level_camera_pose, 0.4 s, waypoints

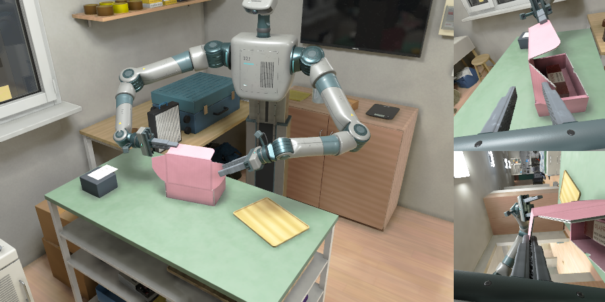R -232 771 1498, 94 0 -33, 8 98 20, 2. L -26 815 1367, -87 46 19, 26 9 96, 50. Base. Camera 1000, -1 47 88, 100 2 0
R442693625594500467508598520002 L494704592413546519526509596050 B500500500

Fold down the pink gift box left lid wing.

R442693624594500467508598520000 L485705599414546521528509595051
